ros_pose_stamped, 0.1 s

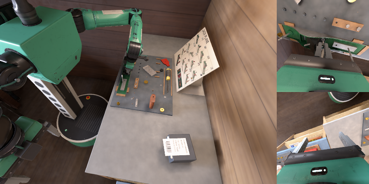R 430 -444 314, 0 0 -100, 0 100 0, 110. L 451 176 75, -22 10 -97, 17 -98 -14, 10. Base. Camera 694 -435 716, -15 57 -81, 95 31 4
right_pose: {position: {x: 0.4303, y: -0.4440, z: 0.3141}, orientation: {x: 0.000, y: -1.000, z: -0.001, w: 0.001}}
right_gripper: {position: 0.1100}
left_pose: {position: {x: 0.4510, y: 0.1764, z: 0.0750}, orientation: {x: -0.988, y: -0.090, z: 0.107, w: 0.061}}
left_gripper: {position: 0.0097}
base: {forward: 0.0000, left: 0.0000, turn_left: 0.000}

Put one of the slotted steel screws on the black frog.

right_pose: {position: {x: 0.4302, y: -0.4440, z: 0.3142}, orientation: {x: 0.000, y: -1.000, z: -0.001, w: 0.001}}
left_pose: {position: {x: 0.4507, y: 0.1778, z: 0.0723}, orientation: {x: -0.988, y: -0.090, z: 0.107, w: 0.059}}
left_gripper: {position: 0.0002}
